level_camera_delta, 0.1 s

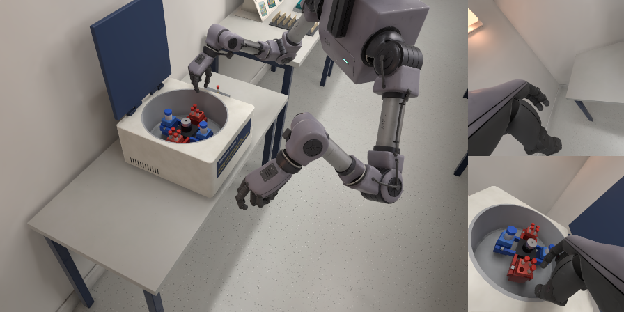R -102 933 1320, -2 100 1, -73 -1 -68, 19, tips 15 23 124, 22 69 126, 5 45 69, -12 41 61, -27 39 55. L 91 782 617, 0 100 -1, 95 0 32, 62, tips 15 -8 125, 24 -85 125, 5 -85 126, -11 -40 66, -27 -38 59. Base. Camera 1183, 3 71 70, 100 -4 0

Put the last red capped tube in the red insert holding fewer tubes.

R512500544500475499501t500500500i500500500m500499503r500499504l500499503 L500500500500500500500t500500500i500500500m500500500r500500499l500500500 B500500500
